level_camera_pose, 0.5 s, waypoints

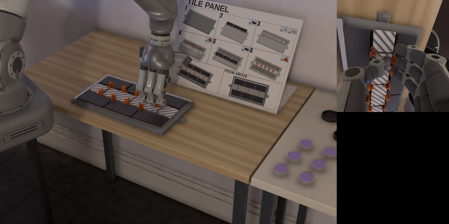R -53 836 1321, -9 98 -18, -43 -20 -88, 9, tips 0 -16 175, 30 12 177, 0 16 178, -30 11 177. Base. Camera 906, -1 56 83, 100 2 0
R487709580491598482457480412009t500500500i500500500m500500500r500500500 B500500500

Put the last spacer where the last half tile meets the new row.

R487711579491598483453481414000t500505498i500501500m500493498r500501500
